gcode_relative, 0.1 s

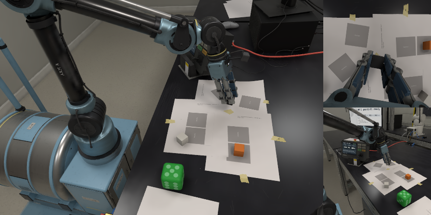R 802 131 80, 30 -8 -95, -24 -97 1, 29. Camera 793 -538 646, -27 68 -68, 96 26 -12

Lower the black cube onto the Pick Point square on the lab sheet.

G91 G1 X18.4 Y13.0 Z-2.5 A0.2 B0.0 C3.0 S0.0
